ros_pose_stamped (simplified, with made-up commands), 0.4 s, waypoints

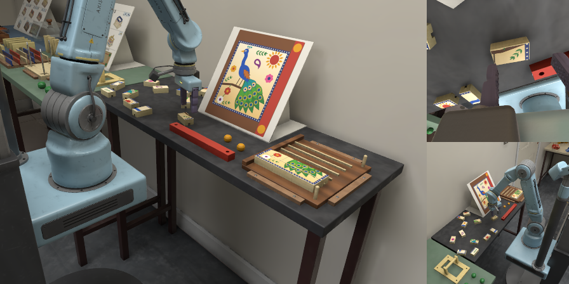R 410 20 61, 0 -1 -100, -25 -97 1, 64. Base. Camera -249 -792 443, 63 64 -45, 73 -68 4
pose: {position: {x: 0.4100, y: 0.0203, z: 0.0608}, orientation: {x: 0.992, y: -0.128, z: 0.000, w: 0.005}}
gripper: {position: 0.0640}
base: {forward: 0.0000, left: 0.0000, turn_left: 0.000}

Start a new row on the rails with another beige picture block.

pose: {position: {x: 0.4095, y: 0.0338, z: 0.0461}, orientation: {x: 0.992, y: -0.129, z: 0.000, w: 0.002}}
